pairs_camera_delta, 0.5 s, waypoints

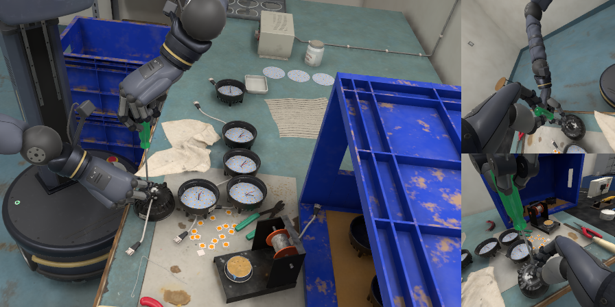R -180 68 889, 43 21 88, 72 51 -47, 0, tips 14 40 123, 24 52 125, 5 51 125, -10 43 56, -22 42 51. L -160 -60 780, -9 74 67, 89 -25 39, 11, tips 16 -33 124, 23 -59 125, 5 -59 124, -10 -43 56, -22 -42 51. Camera 743, 9 -74 -67

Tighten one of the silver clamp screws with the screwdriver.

R: position x=+0 y=+1 z=+1 thumb thumb_x=+0 thumb_y=+9 thumb_z=-3 index index_x=-1 index_y=-3 index_z=-1 middle middle_x=+1 middle_y=-5 middle_z=-3 ring ring_x=+0 ring_y=-1 ring_z=+1 little little_x=+0 little_y=+0 little_z=+0 | L: position x=-2 y=+2 z=+2 rotation rx=-2.0 ry=+17.5 rz=+16.2 grip=-11 thumb thumb_x=-1 thumb_y=-25 thumb_z=-10 index index_x=-3 index_y=+17 index_z=-7 middle middle_x=+0 middle_y=+11 middle_z=-5 ring ring_x=+0 ring_y=+0 ring_z=+0 little little_x=+1 little_y=+0 little_z=+0
